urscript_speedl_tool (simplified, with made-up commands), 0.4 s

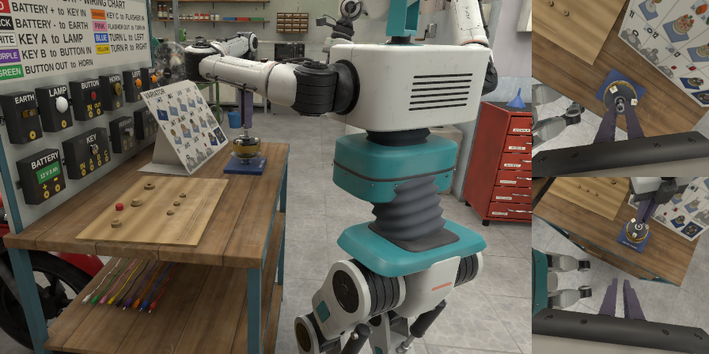R 185 175 1247, -29 96 -5, -19 0 98, 14. L -63 287 1253, 0 100 0, -56 0 83, 18. Base. Camera 1264, 0 36 93, 100 -1 0

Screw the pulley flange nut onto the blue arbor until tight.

right: speedl(in_tool([0.000, 0.000, 0.000, 0.00, 0.00, 0.00]), a=5)
right: rq_move(228)
left: speedl(in_tool([-0.001, 0.000, 0.007, 0.00, 0.00, 0.00]), a=5)
left: rq_move(237)
set_base([0.000, 0.000, 0.000])
